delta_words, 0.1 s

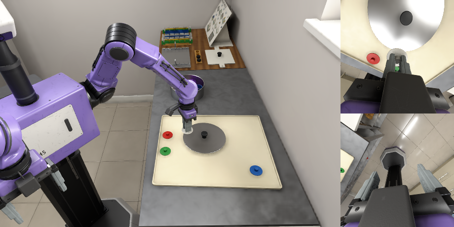R -328 488 291, 0 100 0, -67 0 -74, 94. L 36 750 790, 1 100 -1, 36 -1 -93, 14. Base. Camera 857, -4 64 77, 100 6 0

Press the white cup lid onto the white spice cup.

R right 0 tipaway 0 L left 7 down 1 away 69 ccw 1 close 14 B500500500
